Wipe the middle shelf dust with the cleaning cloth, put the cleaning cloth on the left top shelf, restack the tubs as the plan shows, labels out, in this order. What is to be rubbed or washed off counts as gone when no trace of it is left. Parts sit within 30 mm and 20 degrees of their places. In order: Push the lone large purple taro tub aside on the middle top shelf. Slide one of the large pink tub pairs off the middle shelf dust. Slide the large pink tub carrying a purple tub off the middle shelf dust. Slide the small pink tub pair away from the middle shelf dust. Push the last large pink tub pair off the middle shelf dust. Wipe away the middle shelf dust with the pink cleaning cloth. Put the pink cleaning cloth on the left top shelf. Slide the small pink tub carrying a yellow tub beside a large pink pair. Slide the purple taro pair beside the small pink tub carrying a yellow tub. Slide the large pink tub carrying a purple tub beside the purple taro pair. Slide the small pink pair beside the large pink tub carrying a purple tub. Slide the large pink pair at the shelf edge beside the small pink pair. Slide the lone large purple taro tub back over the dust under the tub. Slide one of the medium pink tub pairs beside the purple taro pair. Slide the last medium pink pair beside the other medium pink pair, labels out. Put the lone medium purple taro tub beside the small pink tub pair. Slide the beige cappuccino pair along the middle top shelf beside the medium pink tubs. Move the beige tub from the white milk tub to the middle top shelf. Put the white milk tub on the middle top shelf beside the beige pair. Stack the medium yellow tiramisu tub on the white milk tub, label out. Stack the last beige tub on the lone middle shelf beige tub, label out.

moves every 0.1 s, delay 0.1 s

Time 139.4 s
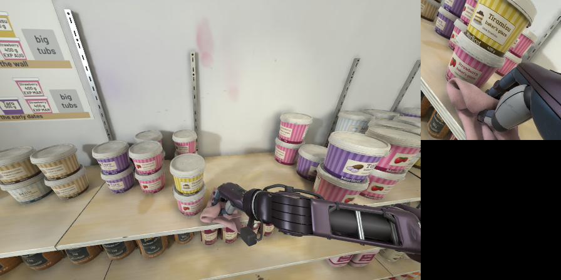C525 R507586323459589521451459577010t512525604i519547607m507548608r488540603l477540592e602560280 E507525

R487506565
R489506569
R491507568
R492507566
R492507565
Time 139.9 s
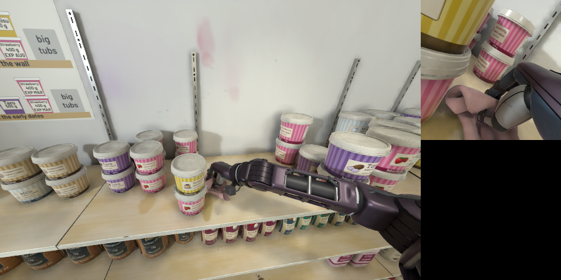C525 R502586351458588520452459577010t513525604i519547607m508548608r488540603l477540592e591559290 E507525

R491507567
R491506568
R491507568
R492507567
R496508551
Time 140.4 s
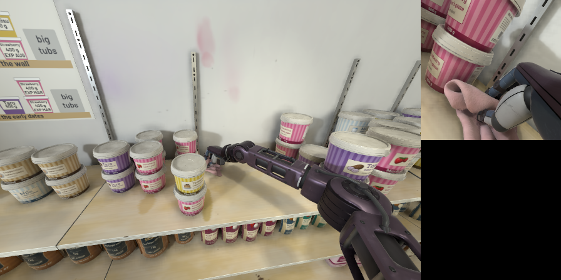C525 R498586381458588520452459577010t512525604i519547607m508548608r488540603l477540592e571559301 E507525

R503508528
R509507497
R512507469
R512508448
R511508435
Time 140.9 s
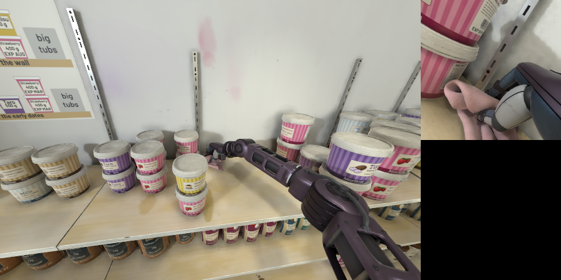C525 R500586383458588522452458577010t512525604i519547607m508549608r488540603l477540592e565562302 E507525

R508508432
R505507433
R504507435
R505507437
R507507437
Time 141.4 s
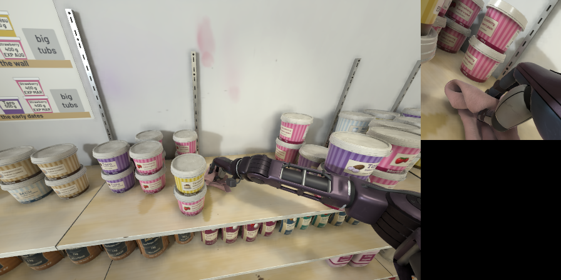C525 R505586353458588523453457577010t512526604i519548607m508549608r488540603l477540592e589558291 E507525

R508507435
R507507435
R506507435
R514506452499501496500
R527506476499502491500
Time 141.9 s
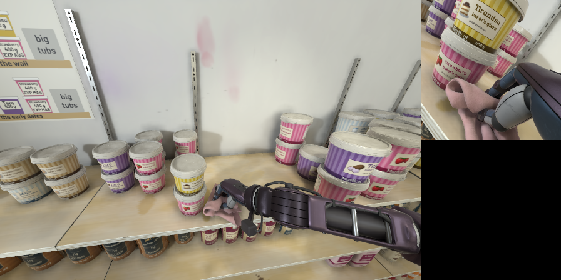C525 R509586324458588523453457577010t512526604i519548607m508549608r488540603l477540592e603563279 E507525

R527506509499503490500
R514506538
R500506559
R492506569
R489507569
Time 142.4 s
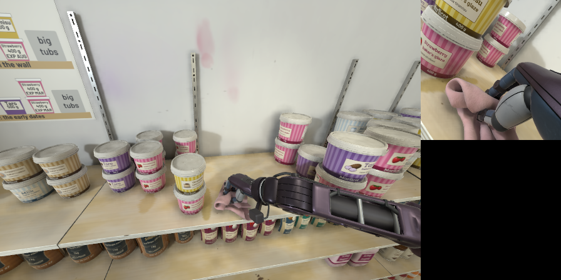C525 R516586335467591523451462578010t513525604i519547607m508548608r489540602l477540592e604560278 E507525

R489507566
R491507564
R492507565
R492507567
R491507568
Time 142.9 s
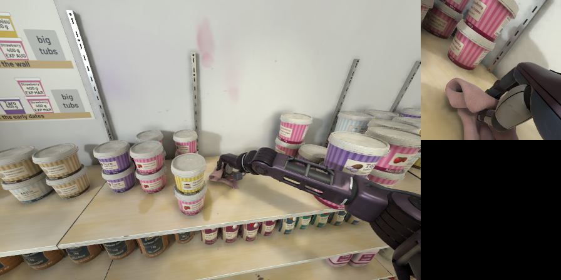C525 R511586365467592523450463578010t513525604i519547607m508548608r489540602l477540592e589558292 E507525

R491507567
R491507567
R501508552501502496500
R515508530501504491500
R524507498501505490500
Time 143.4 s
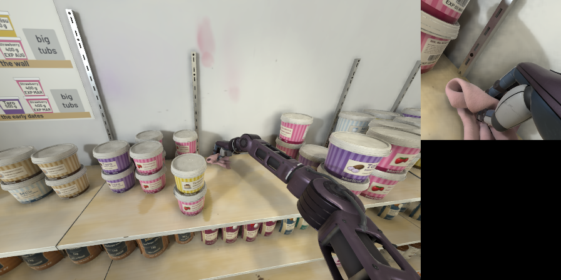C525 R509587392469592523450464579010t513525604i519547607m508548608r489540602l477540592e563562304 E507525

R523507469
R517507448500501498500
R513508436
R509507434
R506507434
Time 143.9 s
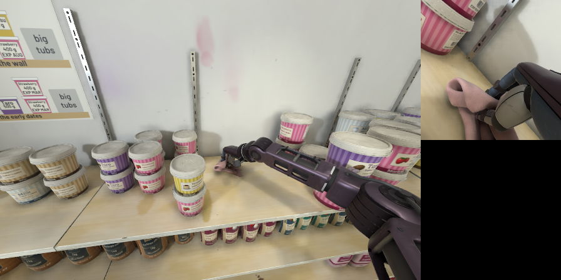C525 R518587373477594526451466580010t512525604i519547607m508548607r489540602l477540592e581557295 E507525

R505507436
R506507437
R505507450
R503507472
hold
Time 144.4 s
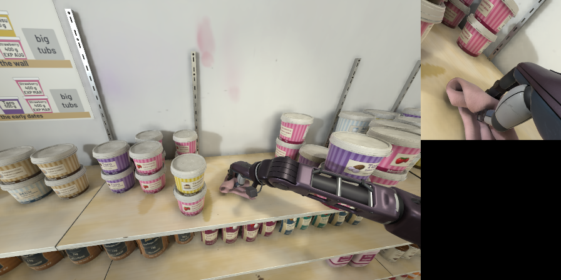C525 R522587347477594526451466580010t512525604i519547607m508548607r489540602l477540592e600558282 E507525

hold
R498507500
R500507485
R503507463
R506507443
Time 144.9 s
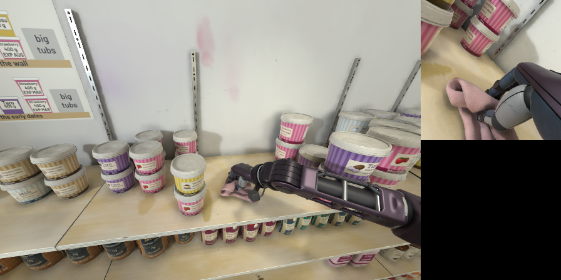C525 R522587343477594525450466580010t512525604i519547607m508549607r489540602l477540592e601558280 E507525

R508506436
R515506450499502496500
R523506475499503491500
R520506510499503490500
R509506539
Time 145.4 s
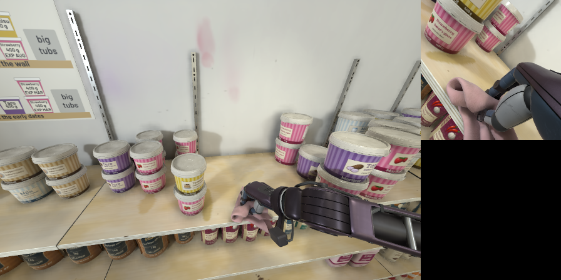C525 R530587323484595526450469581010t513525604i519547607m508548607r489539602l477540592e611558268 E507525

R498506559r502495498
R492506567
R490507567
R490507566
R491507565
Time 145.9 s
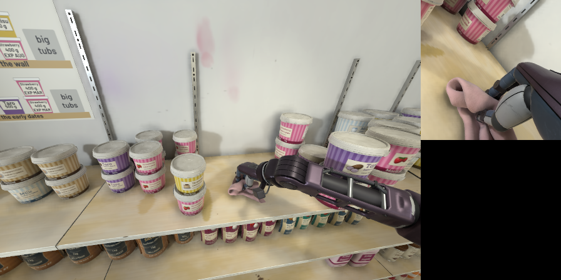C525 R528587349487596525450472582010t513524605i519547607m508548607r489539603l477540592e602558280 E507525

R491507566
R491507566
R491507566
R491507566
R491507566
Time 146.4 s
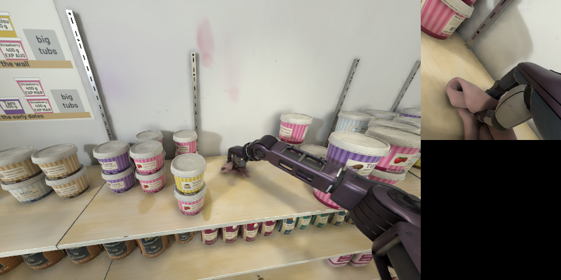C525 R524587379487596525450472582010t513524605i519547607m508548607r489539603l477540592e584559295 E507525

R501508552502503496500
R516508531503505491500
R525507499502505490500
R523507469501503494500
R517507447
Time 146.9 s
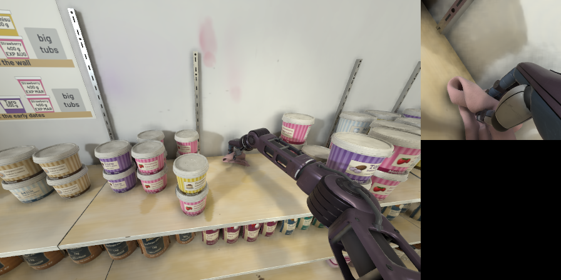C525 R529587392497596527451475583010t512525605i519547607m508548607r489539603l477540592e568558302 E507525

R513507436500500499500
R510507434
R507507434
R506507436
R507507437
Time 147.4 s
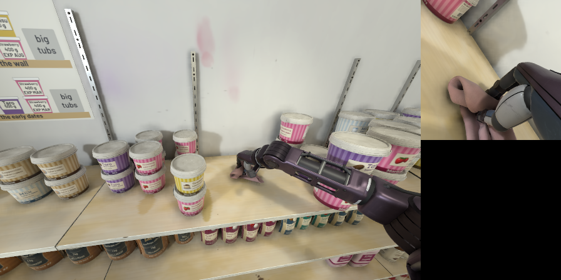C525 R534587363498596529451474583010t512525604i519547607m508548607r489539603l477540592e593558288 E507525

R508507436
R508507435
R508507435
R507507436
R513507452498501497500
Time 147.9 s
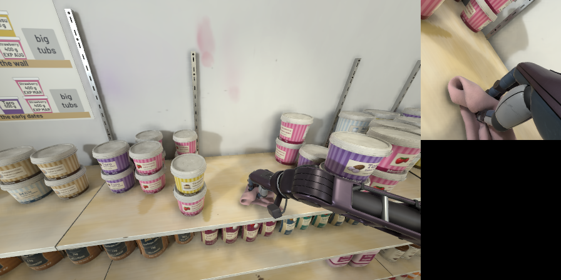C525 R538587334498596529451473583010t512525604i519547607m508548607r489539603l477540592e608559271 E507525

R523507476499503492500
R522506509500504490500
R510506538
R498506559
R492506567
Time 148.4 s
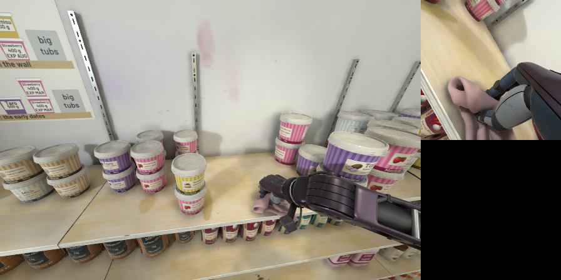C525 R545587334508595530452477585010t512524605i519547607m508548607r489539603l477540592e612559267 E507525

R490507567
R490507565
R491507564500500500500
R492506566
R492507566
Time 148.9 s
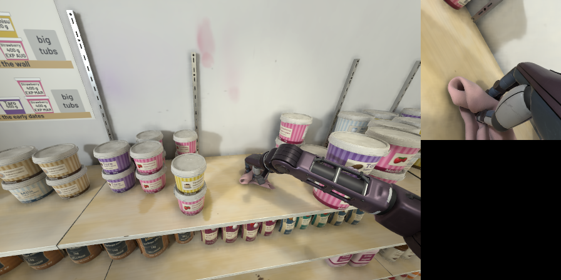C525 R541587363508596528452479585010t512524605i519546607m508548607r489539603l477540592e598560284 E507525

R491507566
R491507565
R491507565
R501508552502502496500
R516508531503504491500
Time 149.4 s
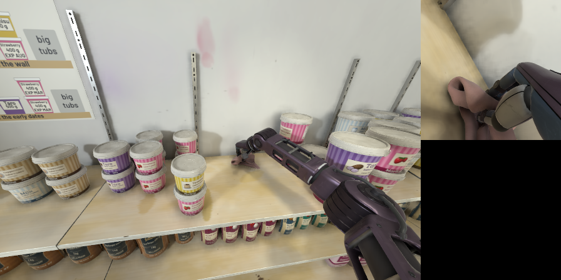C525 R537587393508596528451479585010t512524605i519546607m508548607r489539603l477540592e574560300 E507525

R525507499503504490500
R524507469
R518507447501501498500
R514507436
R510506434
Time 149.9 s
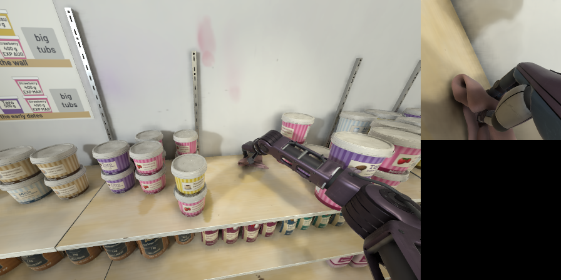C525 R545587383518593532453480586010t512524605i519547607m508548607r489539603l477540592e581559295 E507525

R507506435
R506507437
R507507437
R508507436
R509507436
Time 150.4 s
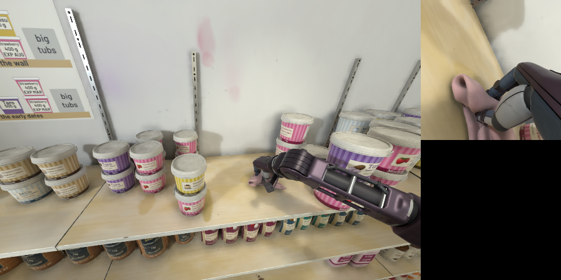C525 R550587354518593532453479586010t512524605i519547607m508548607r489539603l477540592e603561279 E507525

R507507449
R503507472
hold
hold
hold
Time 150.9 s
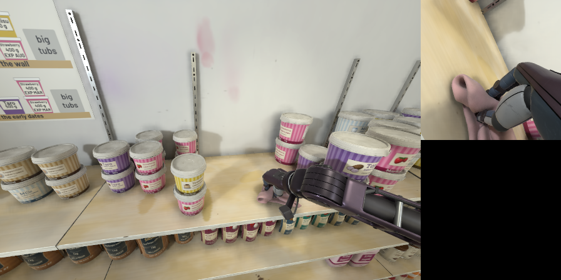C525 R552587338518593532453480586010t512524605i519546607m507548607r489539603l477540592e611562268 E507525

hold
R501506487
R504506465
R512506458499501497500
R523506472501503492500
R523506504501504490500
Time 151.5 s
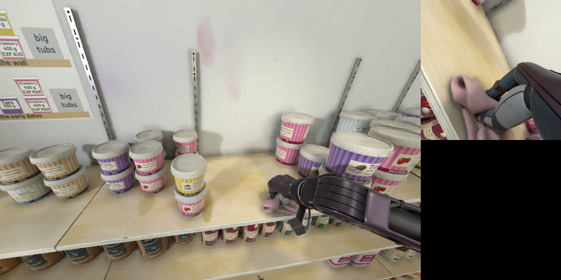C525 R554587329519593532453480586010t512524605i519547607m507548607r489539603l477540592e615561260 E507525

R511506536
R499506558
R492506567
R490506567
R490506565
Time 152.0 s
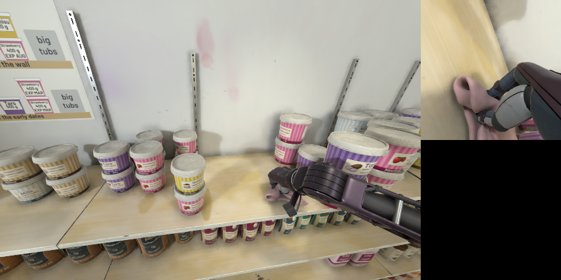C525 R558587344528591532454483587010t512523605i519545607m507548607r489539603l477540592e609562270 E507525

R491506565
R492506564
R492506566
R491506566
R491506566
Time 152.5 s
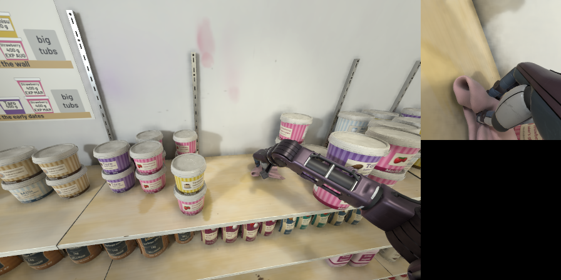C525 R554587374528591531454484587010t512523605i519545607m507548607r489539603l477540592e593563289 E507525

R491506566
R500507553502501496500
R515507532503503491500
R525507501504504490500
R524507471
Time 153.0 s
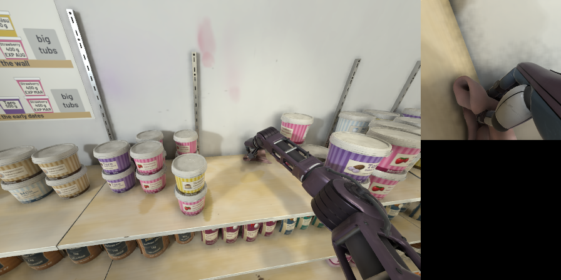C525 R553587399532589532454484588010t512523605i519546607m507547607r489539603l477540592e570561302 E507525

R519507448
R515507436499500499500
R511507434
R507507436
R506506437
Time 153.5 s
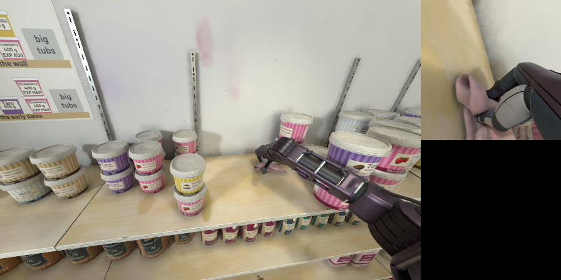C525 R561587377537586535455483588010t512523605i519546607m507548607r489539603l477540592e593564288 E507525

R508507437
R509507436
R509507435
R509507435
R509506437
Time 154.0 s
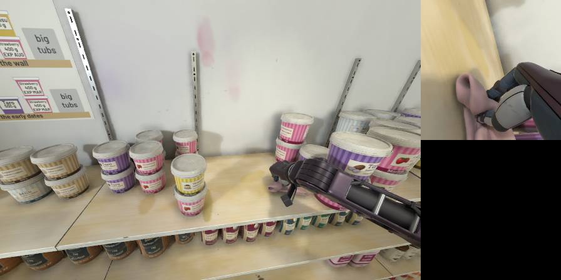C525 R565587347537586535455483588010t512523605i519546607m507548607r489539603l477540592e610565269 E507525

R515506450498502497500
R526507474500503492500
R526506506501504490500
R515506536
R501506557
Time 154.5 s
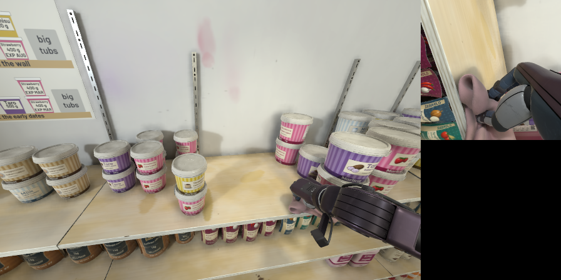C525 R574587331544582536457484589010t512523605i519546607m507547607r489539603l477540592e618565255 E507525

R493506567
R490506568
R490506566
R491506564
R491506565
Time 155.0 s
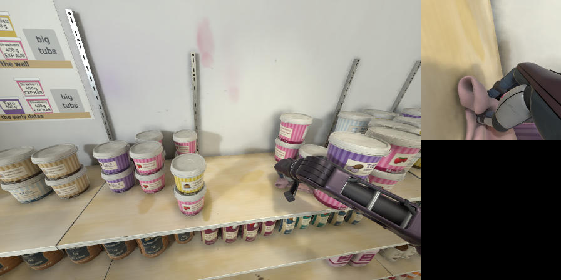C525 R572587358546582535458486590010t511523605i519545606m507547607r489539603l477540592e606567275 E507525

R491506565
R491506566
R491507566
R491507566
R496507552
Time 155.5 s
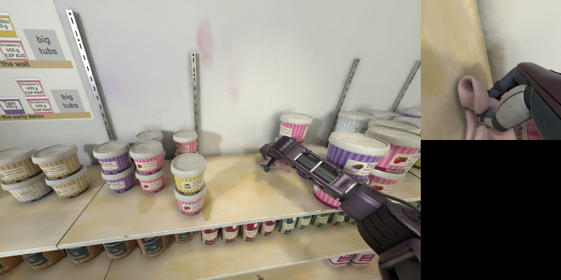C525 R567587388546582534458486590010t511523605i519545606m507547607r489539603l477540592e585566294 E507525

R504507531
R511507501
R514507470
R515507447
R514507435
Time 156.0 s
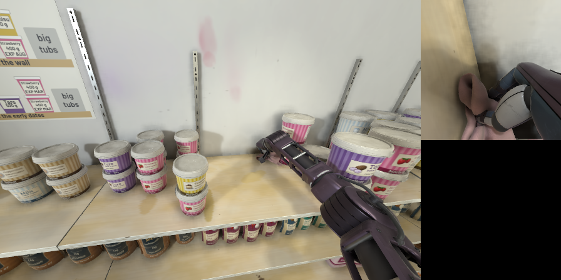C525 R569587397547581535457486589011t512523605i519545606m507547607r489539603l477540592e579564297 E507525

R512507433
R509506435
R508506437
R508506437
R509506436
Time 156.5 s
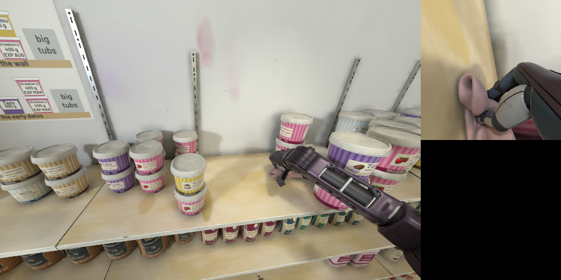C525 R573587367547581536457484589011t512523605i518545606m507547607r489539603l477540592e603569278 E507525

R509506436
R509506436
R508506436
R506506448
R503506471
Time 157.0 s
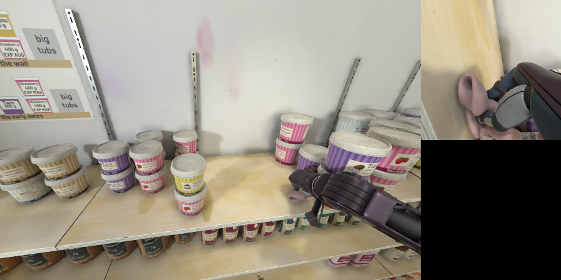C525 R578587337547581537457484589011t512523605i518545606m507547607r489539603l477540592e616568256 E507525

R501506491
hold
hold
hold
R500498500
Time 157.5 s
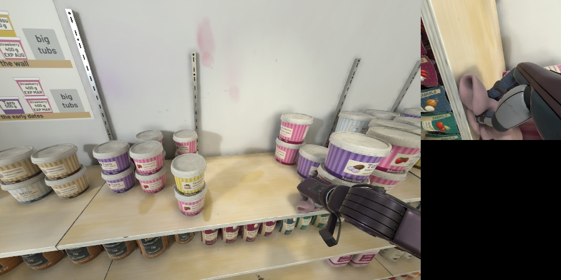C525 R579587330547581536457485589010t512523605i518545606m507547607r489539603l477540592e618567251 E507525

R499490500
R497482500499499500500
R493478500500498500500e499488505
R488477499500497500500e499485506
R485478499500496500500e498484508
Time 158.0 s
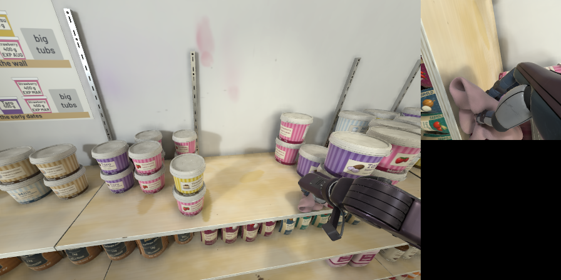C525 R578582330546582535457486589010t512523605i519545606m507547607r490539603l477540592e617565252 E507525

R484480500499496500500
R485481500499496500500e497484506
R485480500499495501500e497481505
R484479500499494501500e498480503
R480474499499492502500e496477504
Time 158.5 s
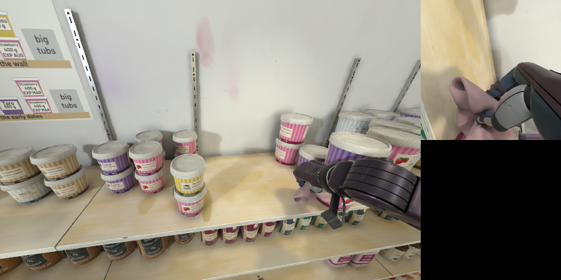C525 R571572330543582537451487586010t512523605i519545606m507547607r490538602l477540592e616557256 E507525

R477467499499491502500e494472505
R472458499498488503500e492468506
R468452499497486504500e489463506
R466448499497485504500t504538482e486459505
R466448499498485504500e483459504
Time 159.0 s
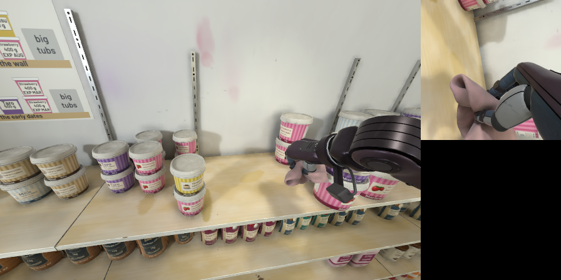C525 R560555330533585541438487577010t513523605i519546607m507547607r490538602l477540592e612543259 E507525

R466447499498485504500e481463506
R467447499498485504500e479468509
R467447499498486504500e477469509
R467448500498486504500e475470509
R468450500498487504500e473469507
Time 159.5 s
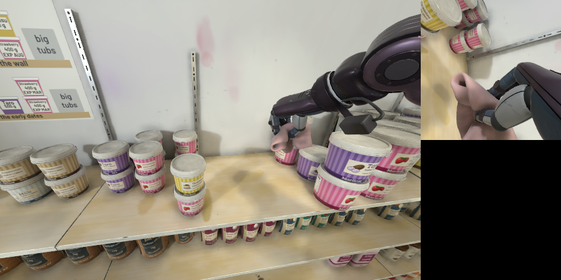C525 R544530329518589543422486561010t514523605i519546607m507547607r490537602l477540592e602525263 E507525

R471454500498488503500e472470505
R477464499498491502500e476475501
R483475499499493501500e481481500
R490486499e489490499
Re496496499
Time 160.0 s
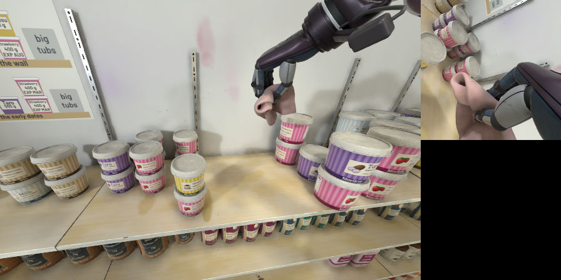C525 R532511329506591541413485547010t515523605i519546607m507547607r490537602l477540592e590511265 E507525

hold
hold
hold
hold
hold
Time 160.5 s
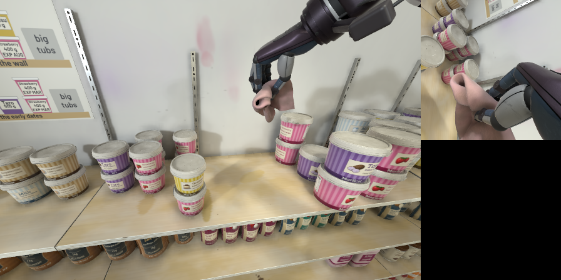C525 R531509329506591541412485546010t515523605i519546607m507547607r490537602l477540592e588510265 E507525

R498500500
R498500500
hold
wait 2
B499503501
B498510503
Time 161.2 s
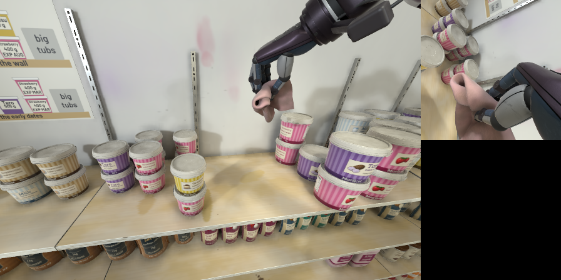C525 R531509329506591541412485546010t515523605i519546607m507547607r490537602l477540592e588510265 E507525

B495520506
B493529509
B491537512
B489545515
B487553517
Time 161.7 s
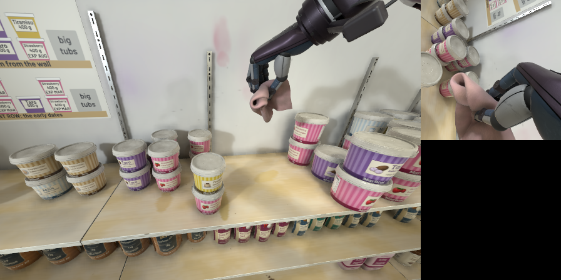C525 R530509329506591541412485546010t515523605i519546607m507547607r490537602l477540592e589510265 E507525

B486559519
B484563521
B483567522
B482570523
B482572523
